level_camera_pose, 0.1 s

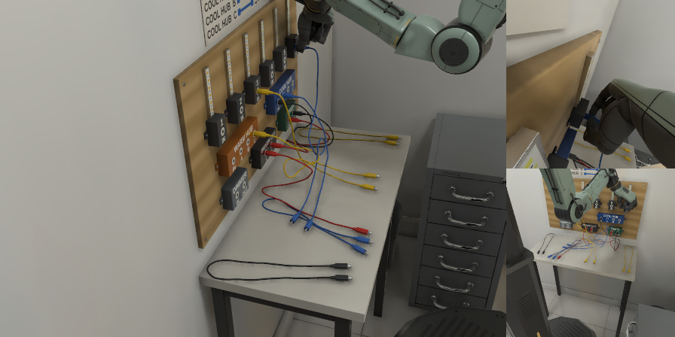R 102 494 1383, -29 95 12, 40 0 92, 0, tips 20 45 128, 24 69 130, 8 54 76, -14 52 68. Base. Camera 780, -3 53 85, 100 6 0
R526624596471595512540500592000t500500500i500500500m500500500r500500500 B500500500

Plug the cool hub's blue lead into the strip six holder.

R525623596471595512540500592000t504509496i502490494
